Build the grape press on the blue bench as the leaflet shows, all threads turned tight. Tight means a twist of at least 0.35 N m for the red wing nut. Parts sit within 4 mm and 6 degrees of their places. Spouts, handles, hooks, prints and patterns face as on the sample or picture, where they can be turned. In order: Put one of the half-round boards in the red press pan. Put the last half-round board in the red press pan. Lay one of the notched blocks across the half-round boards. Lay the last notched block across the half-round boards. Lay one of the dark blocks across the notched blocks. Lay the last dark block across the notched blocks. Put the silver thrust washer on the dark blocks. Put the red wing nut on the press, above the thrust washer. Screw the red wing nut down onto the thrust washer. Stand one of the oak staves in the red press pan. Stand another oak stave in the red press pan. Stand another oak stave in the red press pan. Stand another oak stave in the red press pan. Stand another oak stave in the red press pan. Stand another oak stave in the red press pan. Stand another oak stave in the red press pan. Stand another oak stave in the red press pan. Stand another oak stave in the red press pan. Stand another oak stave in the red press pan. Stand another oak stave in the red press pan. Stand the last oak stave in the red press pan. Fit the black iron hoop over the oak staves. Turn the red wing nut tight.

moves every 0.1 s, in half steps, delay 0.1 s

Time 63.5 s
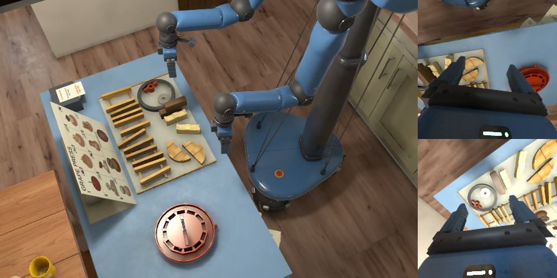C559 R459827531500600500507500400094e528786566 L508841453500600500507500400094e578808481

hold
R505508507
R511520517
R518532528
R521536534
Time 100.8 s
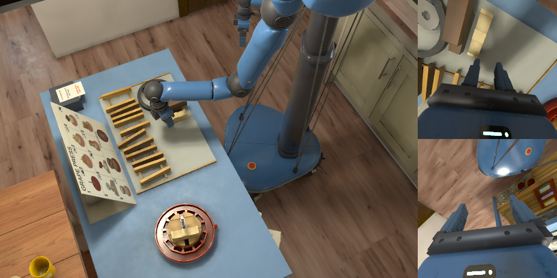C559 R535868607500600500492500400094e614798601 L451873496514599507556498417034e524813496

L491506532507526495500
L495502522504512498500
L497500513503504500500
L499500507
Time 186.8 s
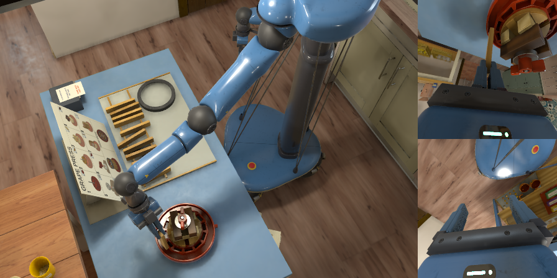C559 R535893607500600500492500400094e614823601 L453846365538582458575500567010e490792443

L518514515503500503500
L512522513
L506528508
L505530504
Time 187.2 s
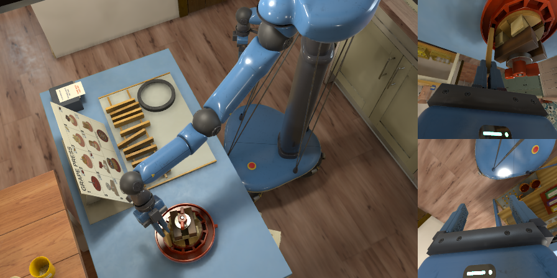C559 R535893607500600500492500400094e614823601 L456850367536584459575500567010e493800446

L500528500
L501524498
L501514498
hold
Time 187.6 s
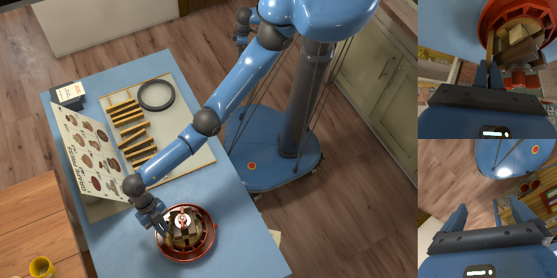C559 R535893607500600500492500400094e614823601 L456856368537584459575500567010e494800446

L500500500
L500500500
hold
L501500498500500500510
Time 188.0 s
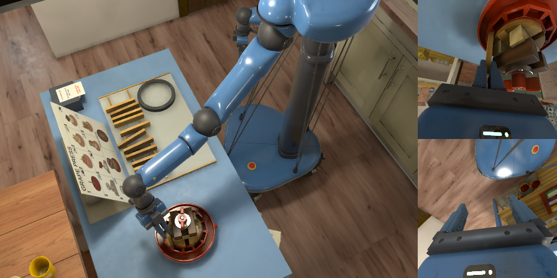C559 R535893607500600500492500400094e614823601 L456857368536584459575500567010e494800446

L501500498500500500507
hold
hold
hold
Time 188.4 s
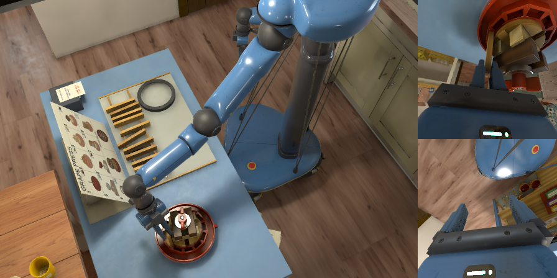C559 R535893607500600500492500400094e614823601 L457857368536584459575500567020e494800446

hold
L499498502
L499490502
L500478500
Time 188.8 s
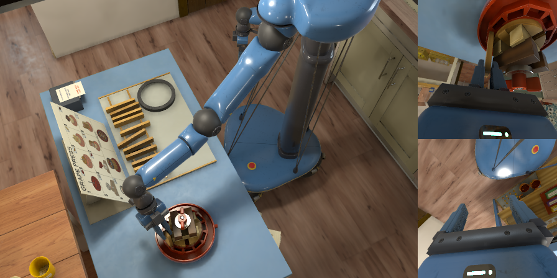C559 R535893607500600500492500400094e614823601 L456857368537584459575500567017e494800446

L500450503501504498500
L498426509504512498500
L488424529511536493500
L482434553517560489500
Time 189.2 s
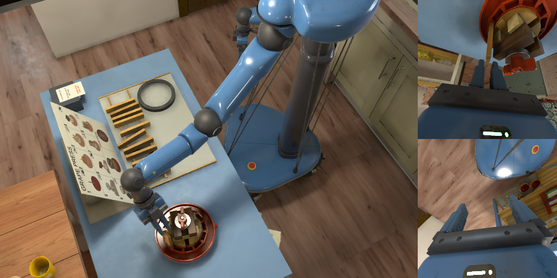C559 R535893607500600500492500400094e614823601 L456845369534584458580498561017e494802447

L476456572517574486500
L472480586517580483500
L471500596514584480500
L470510601511582481500
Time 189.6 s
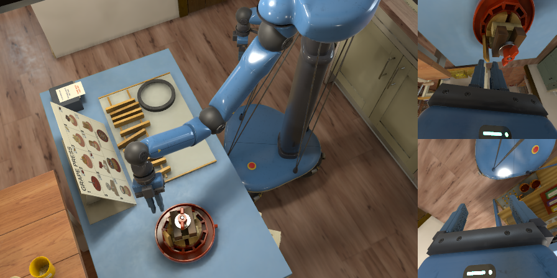C559 R535893607500600500492500400094e614823601 L450836386519587454598483508017e498813456

L471518606508580481500
L470522608505580481500
L471524609501580483500
L470526611499578483500
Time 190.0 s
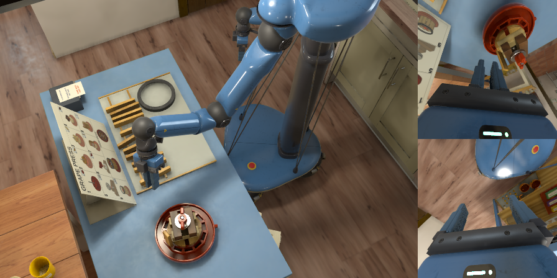C559 R535893607500600500492500400094e614823601 L444840409502588452581471450017e504824470

L470528611497578482500
L470528611493576481500
L470530611490574481500
L471532612490574481500
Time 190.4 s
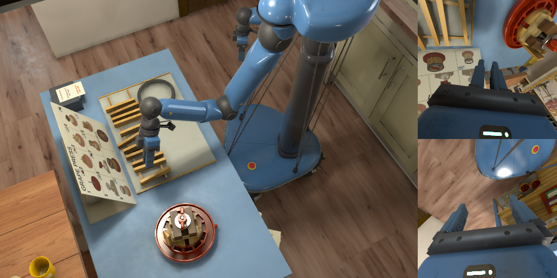C559 R535893607500600500492500400094e614823601 L438846433485586452535459416017e512832483

L471532612487574481500
L470532611483574483500
L470532611480572483500
L471532612479572482500
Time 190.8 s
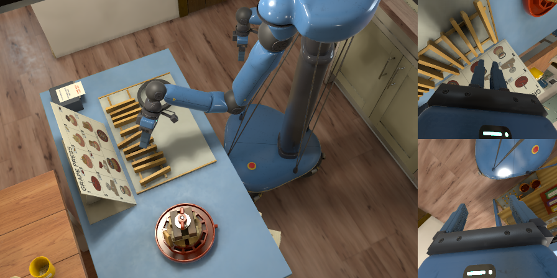C559 R535893607500600500492500400094e614823601 L431853458470584454480448417017e520837493

L473532610476572482500
L471532609473572482500
L471532609471572481500
L471532606469572481500
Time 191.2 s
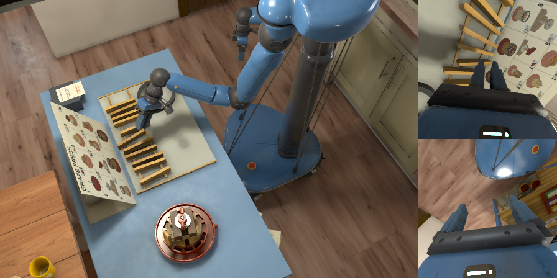C559 R535893607500600500492500400094e614823601 L425860482458580458435441453017e525838499

L472530605464570483500
L472530602462570483500
L472528599457572482500
L471526596454572483500
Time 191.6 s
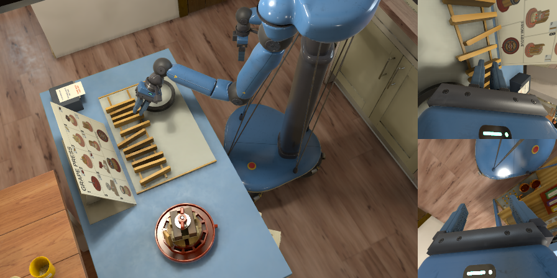C559 R535893607500600500492500400094e614823601 L419867505446575461416446511017e526838505

L474524587453570484500
L476522579452566483500
L477516564453560484500
L479510550456554487500
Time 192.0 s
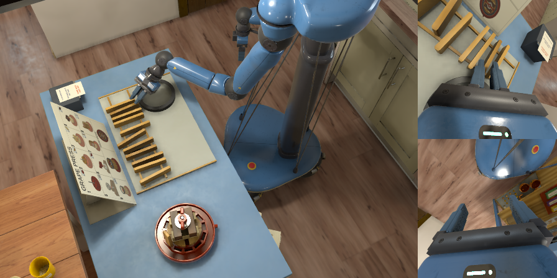C559 R535893607500600500492500400094e614823601 L413872524437569465432472567017e523837510

L481504531461546491500
L483500517467538493500
L488496505480526496500
L493496499491512498500
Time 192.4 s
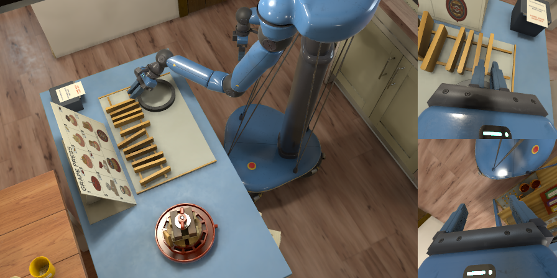C559 R535893607500600500492500400094e614823601 L409873530431564468457498590017e521836513

hold
hold
L500498500
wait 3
L500508500
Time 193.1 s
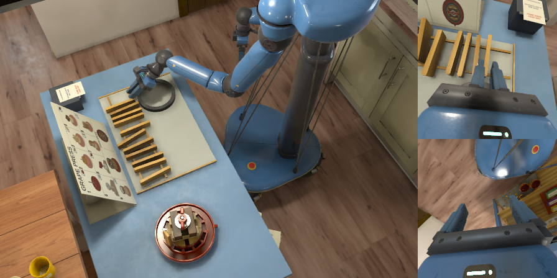C559 R535893607500600500492500400094e614823601 L408873530430564469459500591017e521836512

L500518500
L500530500
L500538500
L500536500
